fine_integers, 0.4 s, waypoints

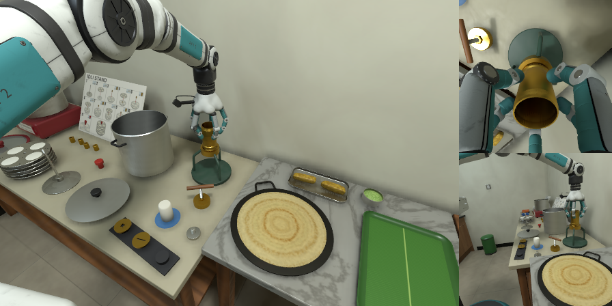R 784 -61 960, 0 0 -100, 85 -52 1, 59, tips 0 -38 146, 36 -12 147, 22 30 146, -22 30 147, -36 -12 147. Base. Camera 104 -274 1383, 79 16 -59, 20 -98 0
78386,-6141,96019,27358,15317,27,5928,0,-3762,14643,3572,-1156,14705,2215,3036,14643,-2248,3028,14675,-3603,-1166,14657,0,0,0

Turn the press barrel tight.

78364,-6078,96050,18378,25452,-61,5924,0,-3804,14659,3645,-1219,14700,2226,3041,14638,-2261,3011,14643,-3565,-1160,14647,2,-1,0
